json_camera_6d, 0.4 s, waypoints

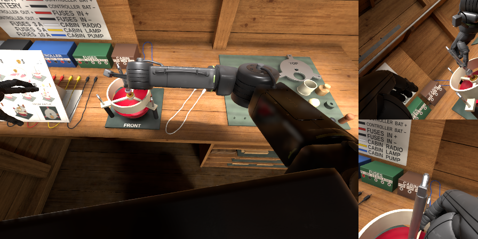R -201 -138 591, -51 38 77, 3 -89 46, 2, tips 13 28 104, 13 48 106, 5 37 54, -8 35 48, -18 35 44. L -411 -37 418, 15 11 98, -33 94 -6, 81, tips 13 10 103, 18 -89 104, 3 -90 105, -11 -90 102, -24 -88 86. Base. Camera 1445, 0 -50 -87
{"right": {"position": [-0.201, -0.138, 0.591], "rotation": [-0.858, -0.259, -0.445, 0.030, -0.888, 0.460], "gripper": 0.002, "thumb": [0.013, 0.028, 0.104], "index": [0.013, 0.048, 0.106], "middle": [0.005, 0.037, 0.054], "ring": [-0.008, 0.035, 0.048], "little": [-0.018, 0.035, 0.044]}, "left": {"position": [-0.411, -0.037, 0.418], "rotation": [0.931, 0.315, -0.183, -0.329, 0.943, -0.056], "gripper": 0.081, "thumb": [0.013, 0.010, 0.103], "index": [0.018, -0.089, 0.104], "middle": [0.003, -0.090, 0.105], "ring": [-0.011, -0.090, 0.102], "little": [-0.024, -0.088, 0.086]}, "base": [0.000, 0.000, 0.000]}

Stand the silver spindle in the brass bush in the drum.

{"right": {"position": [-0.202, -0.137, 0.595], "rotation": [-0.858, -0.253, -0.447, 0.030, -0.893, 0.449], "gripper": 0.000, "thumb": [0.014, 0.036, 0.102], "index": [0.015, 0.040, 0.102], "middle": [0.005, 0.037, 0.054], "ring": [-0.008, 0.035, 0.049], "little": [-0.018, 0.035, 0.044]}, "left": {"position": [-0.411, -0.037, 0.418], "rotation": [0.931, 0.315, -0.182, -0.330, 0.942, -0.056], "gripper": 0.081, "thumb": [0.013, 0.010, 0.103], "index": [0.018, -0.089, 0.104], "middle": [0.003, -0.090, 0.105], "ring": [-0.011, -0.090, 0.102], "little": [-0.024, -0.088, 0.086]}, "base": [0.000, 0.000, 0.000]}
